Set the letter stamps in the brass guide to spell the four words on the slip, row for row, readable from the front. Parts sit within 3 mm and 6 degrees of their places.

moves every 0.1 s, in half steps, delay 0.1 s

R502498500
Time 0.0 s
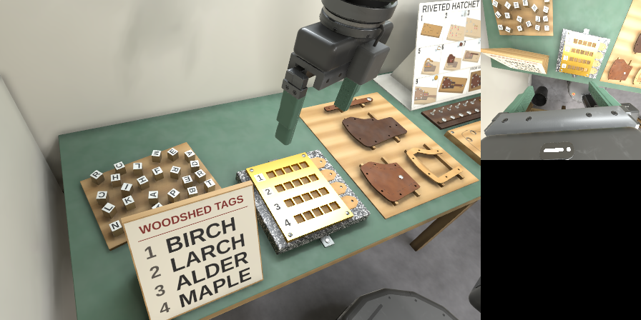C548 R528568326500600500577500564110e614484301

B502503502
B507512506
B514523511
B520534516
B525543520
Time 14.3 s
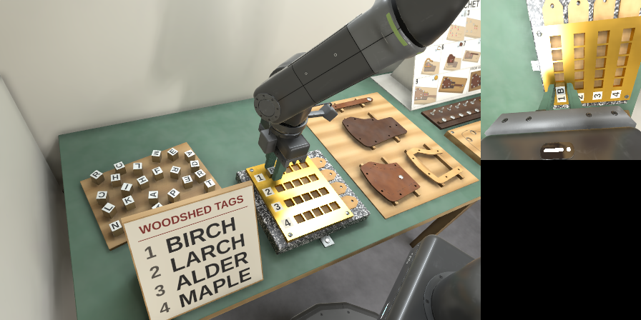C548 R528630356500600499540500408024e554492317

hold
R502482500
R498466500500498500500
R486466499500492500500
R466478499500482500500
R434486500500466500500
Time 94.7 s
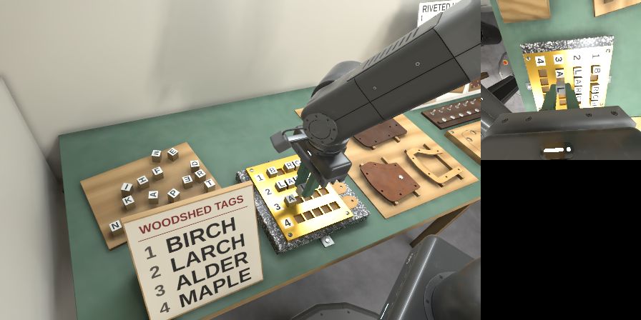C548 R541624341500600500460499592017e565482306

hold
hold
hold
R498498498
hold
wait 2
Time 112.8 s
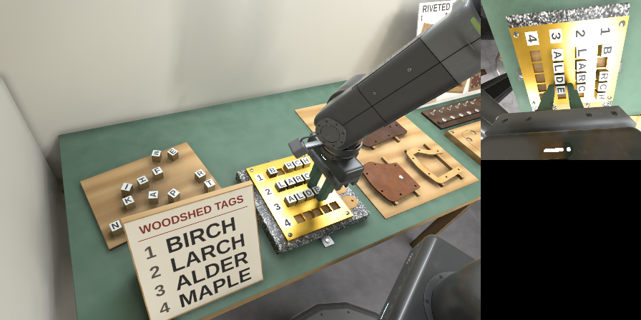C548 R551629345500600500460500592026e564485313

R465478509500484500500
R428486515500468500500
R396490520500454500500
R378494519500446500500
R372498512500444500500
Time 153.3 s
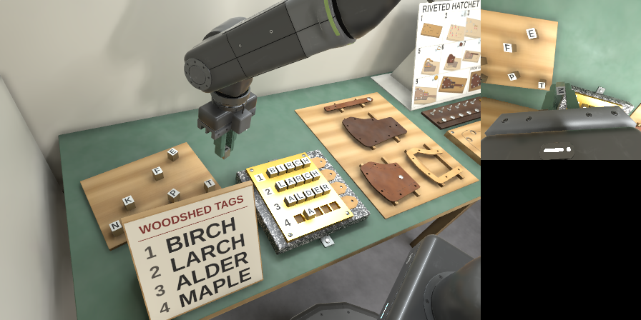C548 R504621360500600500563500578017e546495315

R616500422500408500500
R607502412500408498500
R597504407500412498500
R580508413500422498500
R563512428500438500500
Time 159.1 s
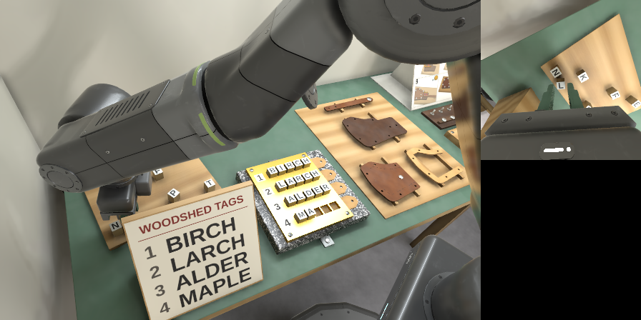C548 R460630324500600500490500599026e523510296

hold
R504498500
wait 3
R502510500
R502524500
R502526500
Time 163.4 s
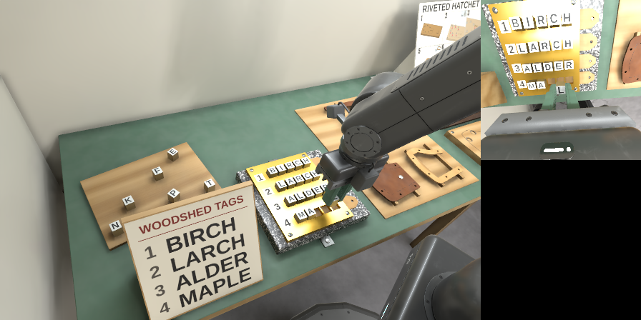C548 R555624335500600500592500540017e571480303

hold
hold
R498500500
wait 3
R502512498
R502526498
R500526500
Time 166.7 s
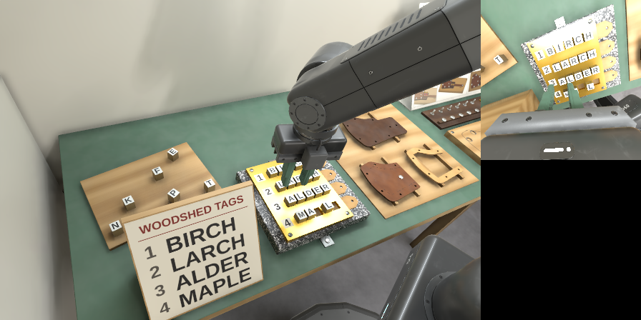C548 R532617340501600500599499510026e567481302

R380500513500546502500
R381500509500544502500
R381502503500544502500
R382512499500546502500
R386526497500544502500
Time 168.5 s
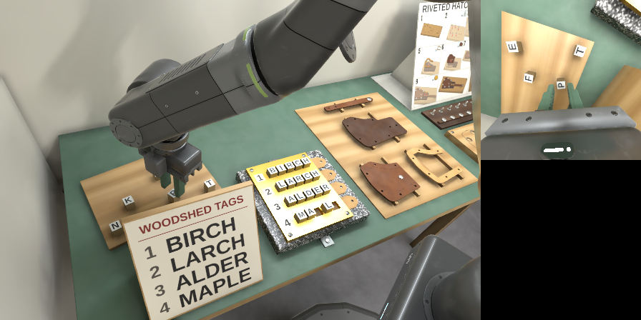C548 R477630342500600499582499442026e530505306

hold
R502510498500502500500
R502524498
R502526500
R502518500
R502508500
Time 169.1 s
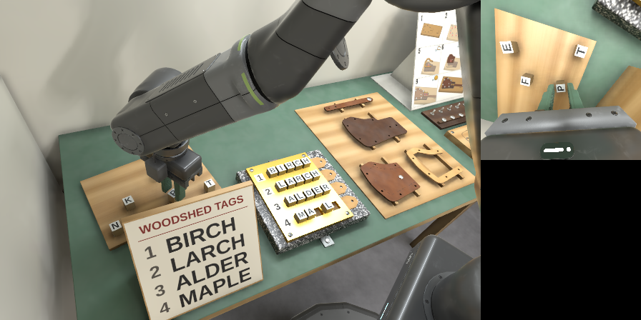C548 R477635341501600499581499442026e528507307

hold
hold
R502498500500500500474
hold
hold
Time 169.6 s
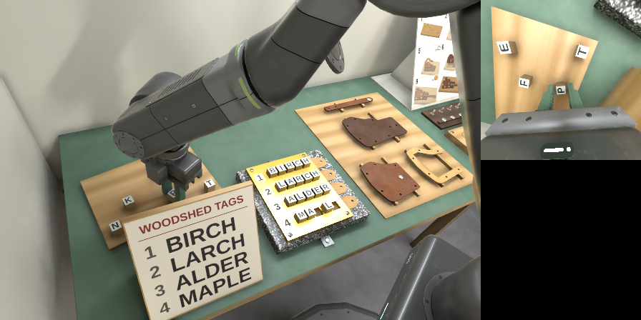C548 R477636342501600499581499442024e528508307

hold
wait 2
R502472500
R504448500
R518440506500502502500
R535450513500506500500
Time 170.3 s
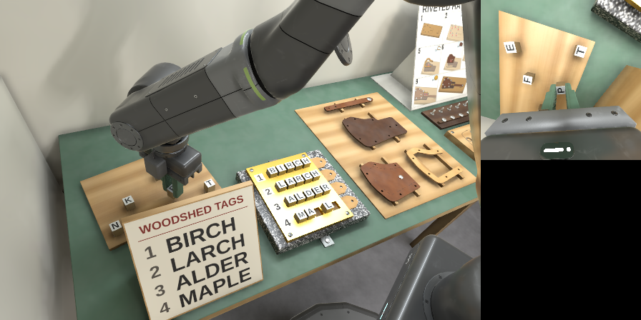C548 R477630342501600499581499442017e530505306

R566460522500514500500
R594472529500520500500
R612482529500522500500
R619492521500524500500
R622498507500524498500
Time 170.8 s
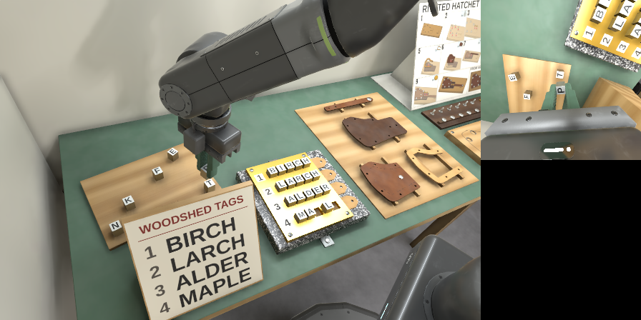C548 R496621348500600499572500431017e544494308

R621498495500524498500
R618498481502524498500
R617500469500524500500
R612502458500522500500
R605504452500522498500
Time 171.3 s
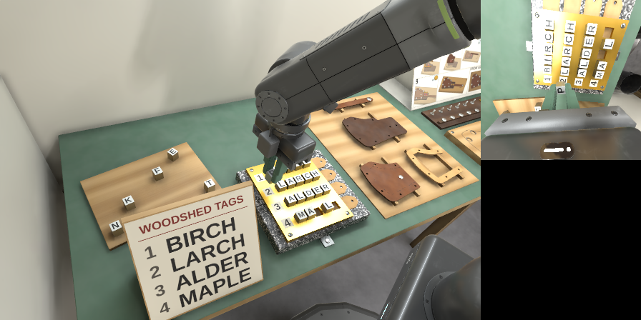C548 R529621345499600500555500416017e561484307

R589508448500520498500
R571512454500516500500
R541510472500510500500
R517506488
hold
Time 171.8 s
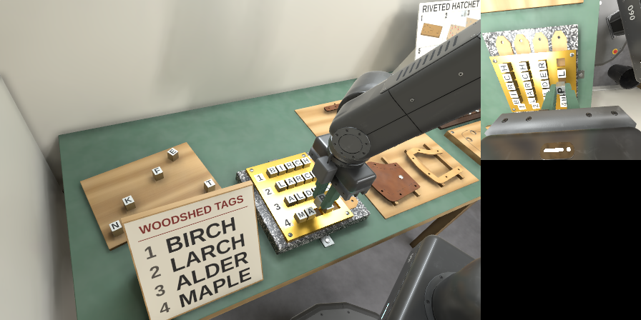C548 R550623334500600500540500409017e570480302

hold
R500500500
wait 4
R500500500
hold
hold
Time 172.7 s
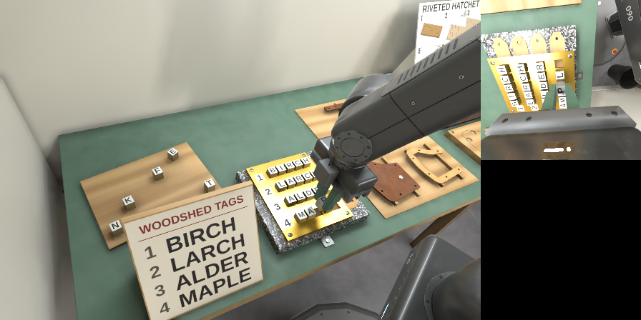C548 R550624333500600500540500408017e569480302

hold
R500512498
R500524498
R500526500
R500520500
R502516498
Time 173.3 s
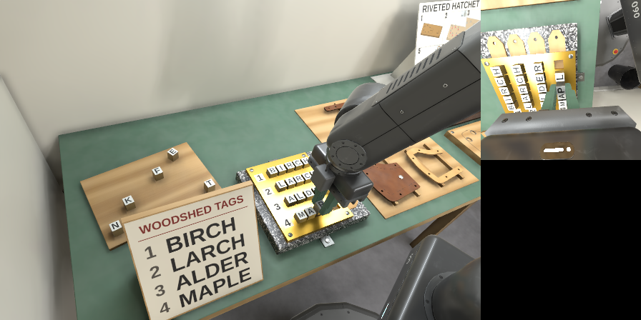C548 R550628333500600500540500408017e565482305

R502512498
hold
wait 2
R500500500500500500510
R500500500500500500509
hold
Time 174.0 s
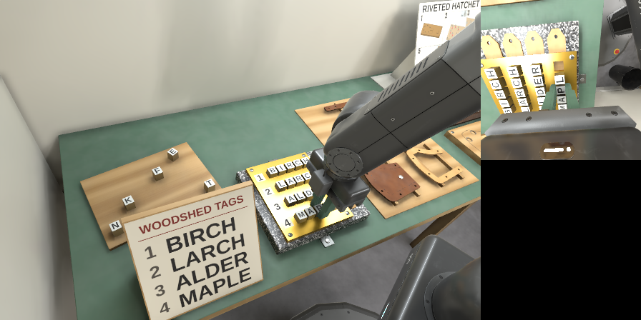C548 R550631333500600500540500408017e562484307

hold
hold
hold
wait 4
R502480498
R500462500
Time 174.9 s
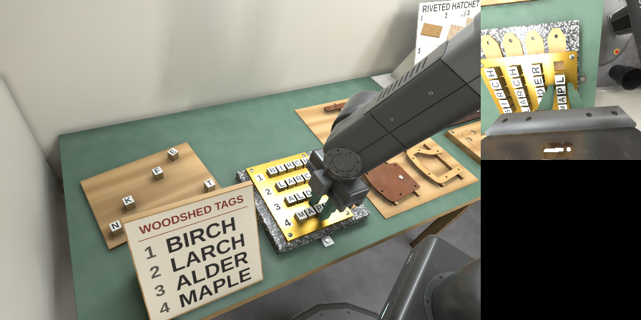C548 R550631333500600500540500408026e562484307

R485450507500498500500
R466450517500494500500
R433458532500488500500
R405470545500482500500
R388484554500478500500
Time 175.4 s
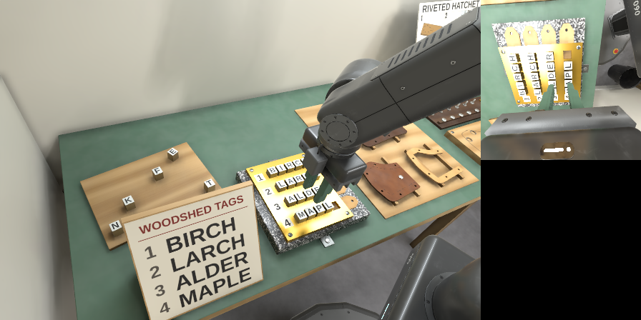C548 R542619337500600500545500410026e570480301

R382492555500478500500
R382498555500478500500
R382498555500478500500
R382498555500478502500
R382502555500478502500
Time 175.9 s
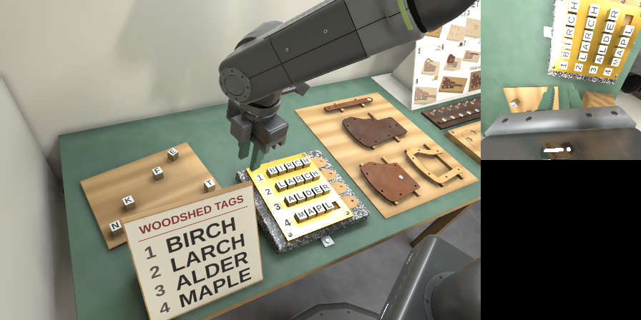C548 R510617352501600500562499422026e553489309

R384514557500478502500
R386526556502478502500
R401542547502480502500
R420550537500484502500
R454546524500490502500
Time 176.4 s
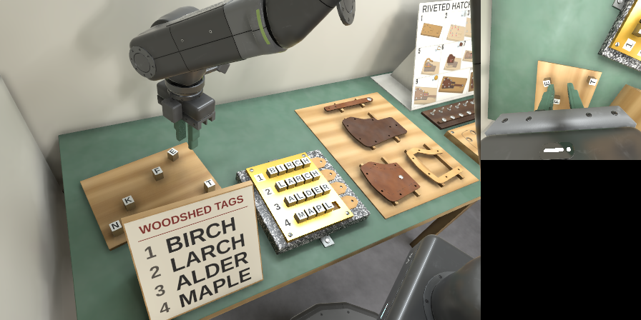C548 R479623367501600499577499436026e534507319

R483534510
R498516502
hold
hold
hold
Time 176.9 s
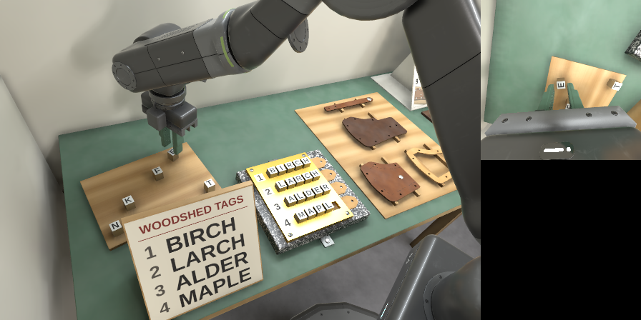C548 R472630370500600499580500440026e528515322

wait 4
R504510498
R504524498
R502526498
R502518500
R502508500
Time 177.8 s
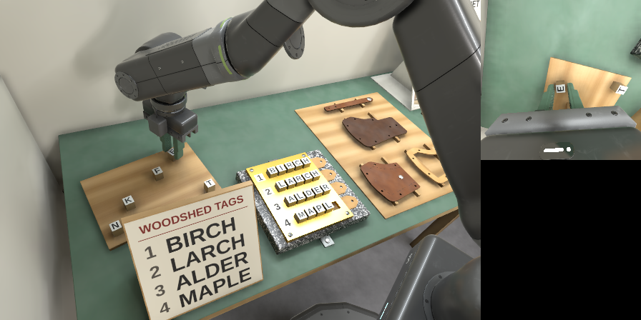C548 R472635370500600499580500439026e526517323

hold
hold
R502498498500500500474
hold
hold
hold
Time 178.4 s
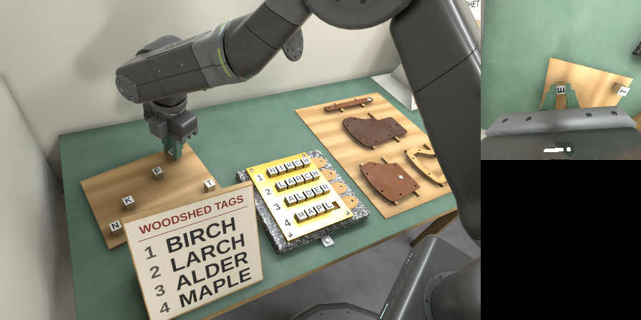C548 R472636370500600499580500439017e526518323

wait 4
R502472500
R504448498
R517440494502502500500
R535450487500506500500
R565460476500512500500
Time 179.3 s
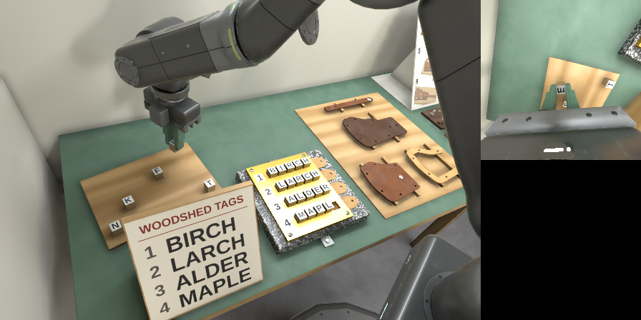C548 R475626369500600500579500439017e530512321

R594472467500516500500
R612482458500518500500
R617492457498518498500
R617498457498518498500
R615500456500520498500
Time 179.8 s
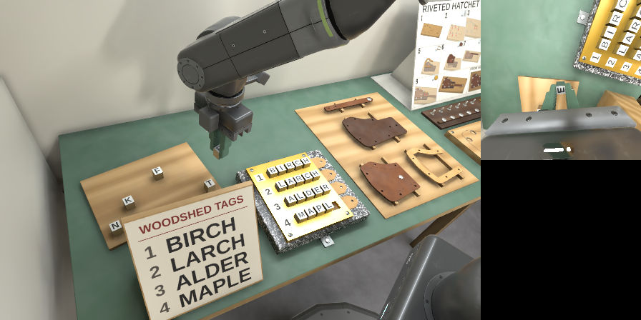C548 R502621359500600499568500427017e545496315

R617498457500520500500
R617498457500518500500
R617498457500518500500
R615500456500520498500
R615502456500520498500
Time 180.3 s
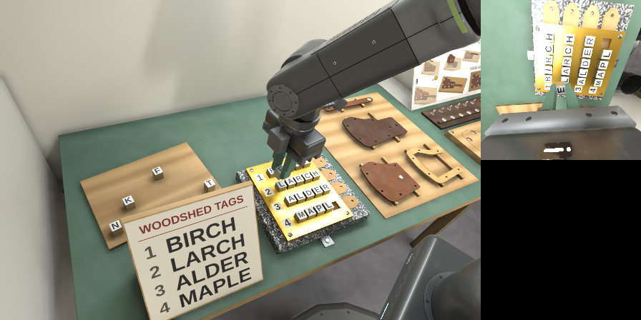C548 R533621348499600500554500416017e562485309

R612504458500518500500
R600508463500516500500
R579510469498514498500
R546510482
R519508494500502500500
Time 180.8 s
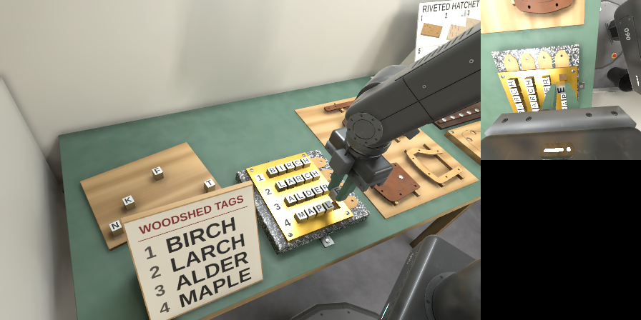C548 R559623338500600499540499408017e574479305

R504504498
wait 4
R500500500
hold
hold
R500512500
R500524500
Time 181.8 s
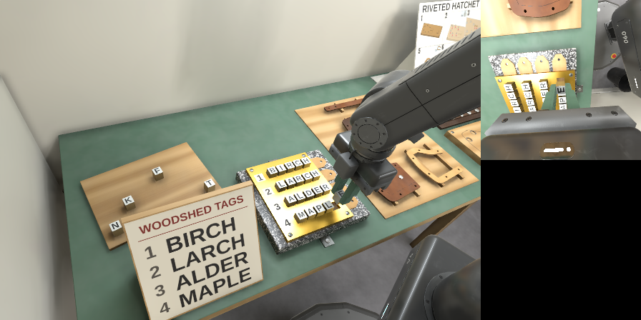C548 R560624338500600500540500408017e574480305

R500526498
R500520498
R500516500
R502512500
hold
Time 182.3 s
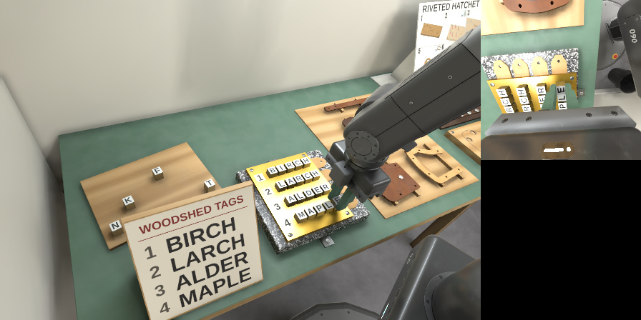C548 R560630338500600500540500408017e567483311

hold
hold
R500500498500500500510
R500500498500500500509
hold
hold
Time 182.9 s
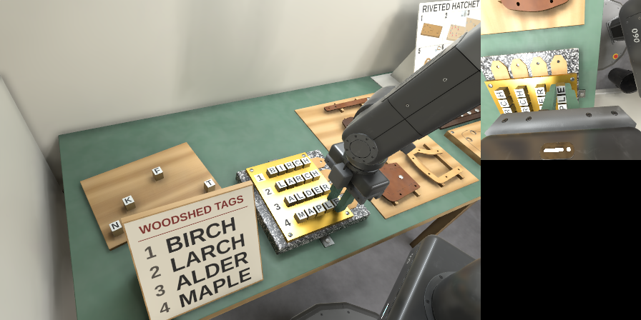C548 R560631337500600500540500408017e566484311

hold
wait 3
R500482500
R498458500500500500540
R492426503500500500540
R481404506500500500540
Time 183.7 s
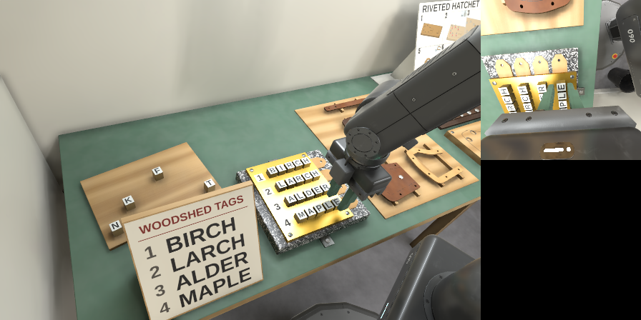C548 R560628338500600499540500408026e571481308

R458404514500500500540
R440420520500500498540
R431440526500500498540
R433456526500500500540
R450476519500500500538
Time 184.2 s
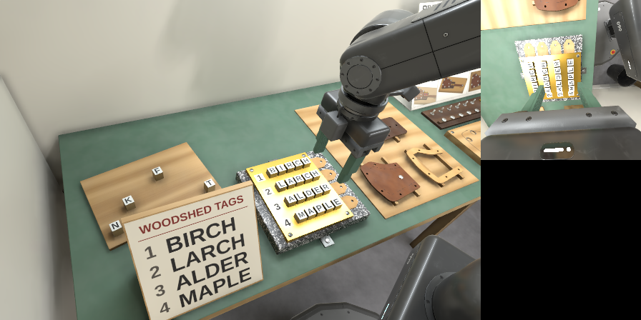C548 R547604342500600500540500408071e584475295

R469490511
R486496505500500502500
hold
hold
hold
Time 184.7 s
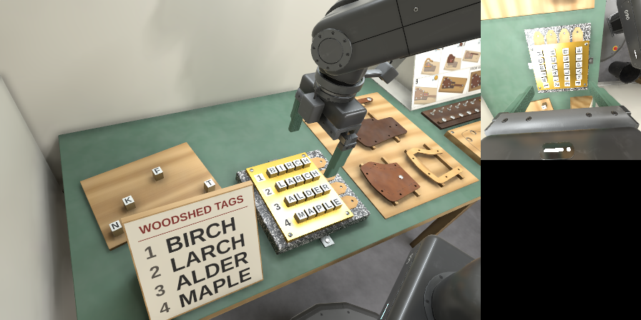C548 R540601345500600500540500408109e582476296

hold
hold
hold
hold
hold
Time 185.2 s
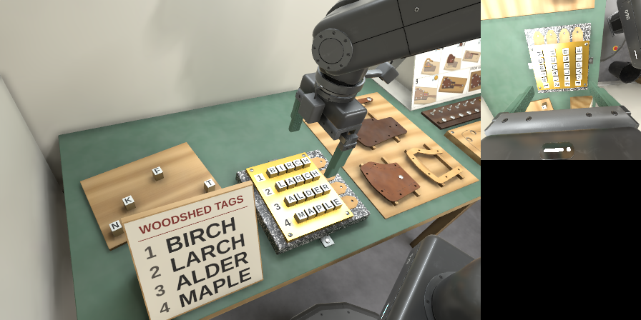C548 R540601345500600500540500408109e582476296

hold
hold
hold
hold
hold
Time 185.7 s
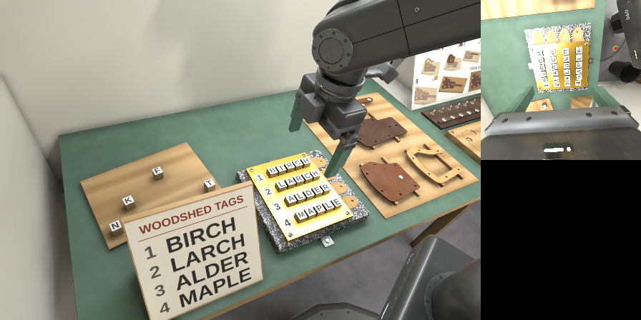C548 R540601345500600500540500408109e582476296

done
